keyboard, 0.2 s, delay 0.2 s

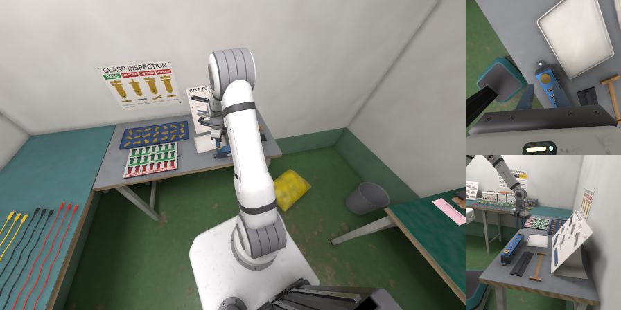R -80 645 621, 0 100 -1, 16 1 99, 38. Camera 766, 0 77 64, 100 0 0

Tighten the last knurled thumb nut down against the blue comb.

> d9 r31 s29 z32
